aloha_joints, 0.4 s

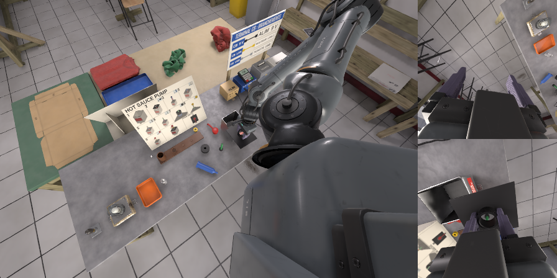R joints 63 119 -126 135 -33 -26 -131, 63 -449 993, 0 0 -100, -62 78 0, 43. L joints -29 130 30 117 -69 28 142, 423 358 1284, 0 0 -100, 0 -100 0, 94. Torso joints 767. Base. Head -79 66. Camera 171 -59 1717, 8 -40 -91, -98 -19 0
[-0.500, 2.261, 0.528, 2.036, -1.205, 0.486, 2.478, 1.00, 1.094, 2.077, -2.199, 2.364, -0.574, -0.461, -2.293, 0.46, 0.767, 0.000, 0.000, 0.000, -1.381, 1.147]

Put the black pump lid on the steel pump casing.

[-0.500, 2.261, 0.528, 2.036, -1.205, 0.485, 2.478, 1.00, 1.092, 2.071, -2.102, 2.260, -0.640, -0.341, -2.311, 0.35, 0.767, 0.000, 0.000, 0.000, -1.381, 1.147]
